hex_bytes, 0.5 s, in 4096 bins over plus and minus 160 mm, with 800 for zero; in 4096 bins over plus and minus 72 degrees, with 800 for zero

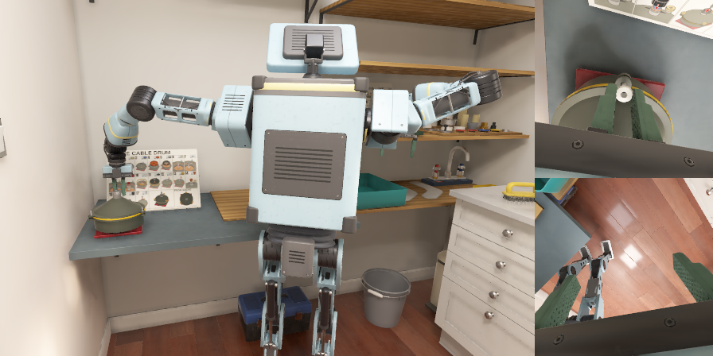R 553 242 1386, 0 100 0, 98 0 -20, 110. L -621 438 1362, 0 100 -1, 96 0 29, 18. Base. Camera 1359, 1 25 97, 100 -3 0

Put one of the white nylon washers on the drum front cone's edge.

8008008008008008000007FD7FE84E800800800DF4800800800
